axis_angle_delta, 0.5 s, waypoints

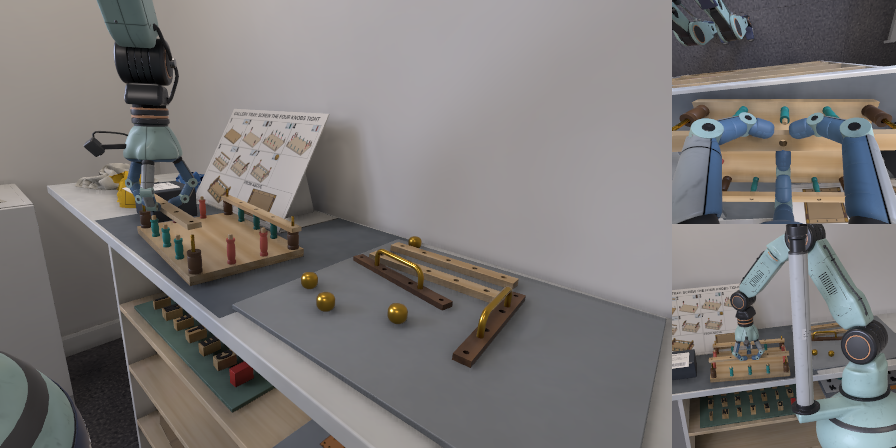R 293 342 93, -1 -1 -100, 59 81 -1, 24, tips 0 -20 131, 15 6 131, -21 11 132. Base. Camera 33 -362 284, 69 66 -30, 70 -71 3

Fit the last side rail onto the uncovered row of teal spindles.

position: 0.0 0.1 -0.4; rotation: 0.97 0.11 -0.23 0.3; gripper: 1.0; thumb: 0.0 0.2 -0.1; index: -0.6 0.4 -0.2; middle: 1.0 -0.6 -0.6
base: 0.0 0.0 0.0
